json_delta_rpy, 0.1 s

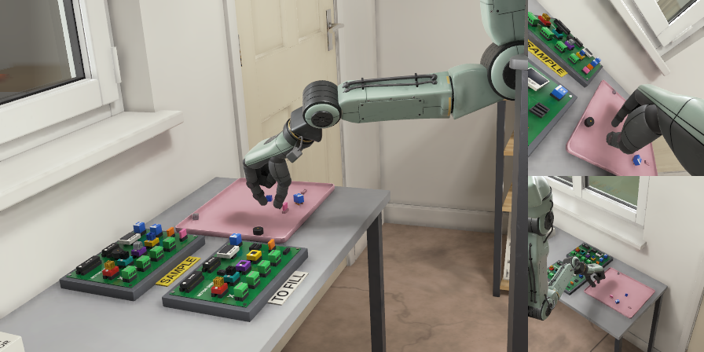R 423 216 74, 17 -15 -97, 94 34 11, 5, tips 19 39 149, 21 73 151, 8 53 90, -13 48 79. Camera -623 1045 576, 75 -58 -32, -64 -77 -9

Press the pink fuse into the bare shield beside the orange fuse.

{"arm": {"position": {"x": 11.6, "y": -17.4, "z": -0.9}, "rotation": {"roll": -0.1, "pitch": 0.1, "yaw": 0.3}}}
